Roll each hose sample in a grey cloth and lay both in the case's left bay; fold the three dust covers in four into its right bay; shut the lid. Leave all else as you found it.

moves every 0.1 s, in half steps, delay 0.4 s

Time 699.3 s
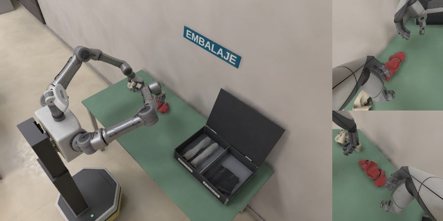C548 R493848581486597483551522583039t514523634i525579635m507578635r489579632e480772481 L452848614483598490408481467039t514477634i525421636m507421635r489421632e363748598

L503502493500502497500
L512510486499508496500
L525520477499516491500
L538528471501522484500
L548534461501526477500
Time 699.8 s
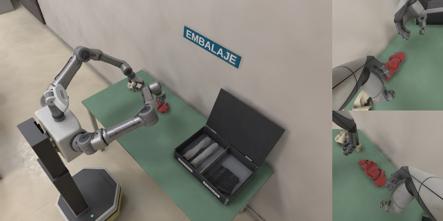C548 R493848581486597483551522583039t514523634i525579635m507578635r489579632e480772481 L452849614484598491407481468039t514477634i525421636m507421635r489421632e363748598

L558534454501530470500
L565532454502530464500
L570526460506528459500
L571516469510522451500
L570504488512514448500
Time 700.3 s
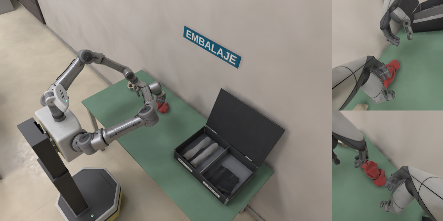C548 R493848581486598483551522583039t514523634i525579635m507578635r489579632e480772481 L465857605498600493401497489039t514477634i525421636m507421635r489421632e365761605

L563496507516504447500
Re499506508 L557492521521492446500e483646524
L555490525521480446500e488662511
L549496524519468450500e501672487
L541500513514456454500e511674463
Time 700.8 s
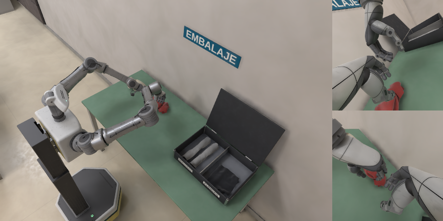C548 R493848581486598483551522583039t514523634i525579635m507578635r489579632e480772481 L486860600538592502408538508039t514477634i525421636m507421635r489421632e364789615

L523508505506446459500e517668441
L504518502498442470500e523652425
L483528504494440477500e519636416
L466538507490442485500e516616415
L455546510487446492500e513596418
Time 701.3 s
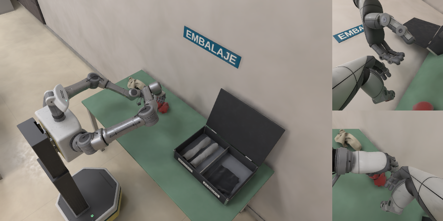C548 R493848581486597483551522583039t514523634i525579635m507578635r489579632e480772481 L500859606567567532432572490039t514477634i525421636m507421635r489421632e364830610

L448548510487450499500e510576424
L449546507488458504500e507558434
L455540502491466504500e506542447
L466530500492476503500e507528461
L478516501497486502500e505514477
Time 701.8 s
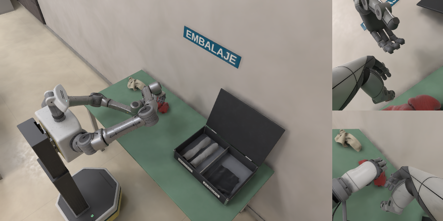C548 R493848581486597483551522583039t514523634i525579635m507578635r489579632e480772481 L490869610550566556454575452039t514477634i525421636m507421635r489421632e367859590

hold
L497498500500498500500
hold
hold
L502510506t500502500i500499500m500499500r500499500
